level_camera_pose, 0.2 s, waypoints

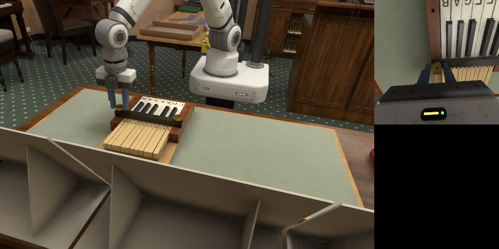R -198 430 747, 0 100 0, 98 0 -22, 32. Base. Camera 529, 2 55 83, 100 -4 0
R451607437500600500598500478032 B500500500

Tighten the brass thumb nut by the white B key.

R450608437500600500598500478000 B501500500
